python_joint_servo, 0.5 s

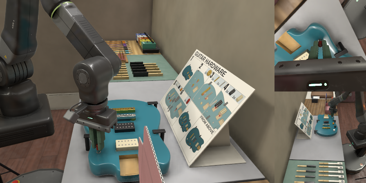R joints 55 38 94 0 48 -95, 273 -416 883, 0 0 -100, -64 77 0, 10. Torso joints 435. Camera 149 -920 1303, 40 81 -43, 90 -44 2
arm.servo_j([0.960, 0.665, 1.636, 0.004, 0.837, -1.654])
arm.gripper.move(0.010)
torso.move(0.435)

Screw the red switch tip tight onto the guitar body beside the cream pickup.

arm.servo_j([0.958, 0.665, 1.636, -0.001, 0.840, -0.535])
arm.gripper.move(0.000)
